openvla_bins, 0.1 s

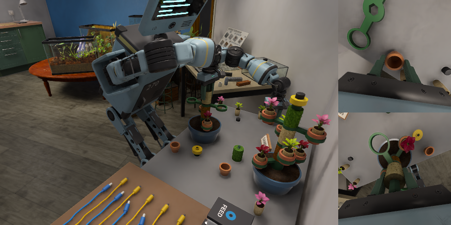R 182 -81 988, 1 86 51, -75 34 -57, 43. L 592 32 1182, 2 86 51, -99 -7 16, 48. Base. Camera 1373, -2 -86 -50

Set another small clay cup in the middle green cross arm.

128 131 130 128 128 128 65 128 128 128 128 128 128 105 128 128 128
